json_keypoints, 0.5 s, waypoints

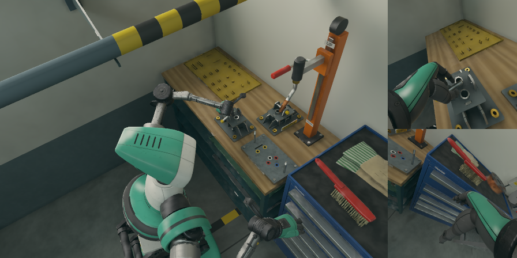R 420 -355 197, 0 0 -100, 100 0 0, 96, tips 15 -12 123, 21 106 124, 4 106 125, -13 107 122, -28 104 102. L 587 326 112, 34 3 -94, 7 -100 0, 10, tips 15 -30 124, 15 -65 125, 6 -44 74, -10 -40 66, -21 -39 59. Base. Camera 126 -597 1217, 16 63 -76, 90 -40 -15
{"right": {"points": [419.9, -354.6, 317.5, 362.0, -354.5, 197.4, 478.0, -354.7, 197.5], "thumb": [14.9, -12.0, 123.1], "index": [21.1, 105.6, 124.2], "middle": [3.9, 106.3, 125.3], "ring": [-12.6, 106.7, 121.6], "little": [-28.2, 104.4, 102.2]}, "left": {"points": [546.3, 322.9, 225.1, 587.7, 311.4, 112.1, 585.7, 340.8, 112.3], "thumb": [15.1, -29.6, 124.1], "index": [15.5, -64.6, 125.1], "middle": [6.1, -43.7, 73.9], "ring": [-9.8, -39.8, 65.8], "little": [-21.2, -39.2, 59.5]}, "base": [0.0, 0.0, 0.000]}

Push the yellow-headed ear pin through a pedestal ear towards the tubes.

{"right": {"points": [419.7, -354.6, 317.6, 361.8, -354.5, 197.5, 477.8, -354.8, 197.7]}, "left": {"points": [546.0, 322.7, 225.3, 587.2, 315.9, 112.4, 585.9, 335.9, 112.5], "thumb": [15.2, -36.9, 124.2], "index": [16.1, -56.6, 125.3], "middle": [5.7, -43.7, 74.0], "ring": [-9.8, -39.7, 65.8], "little": [-21.2, -38.6, 59.7]}}
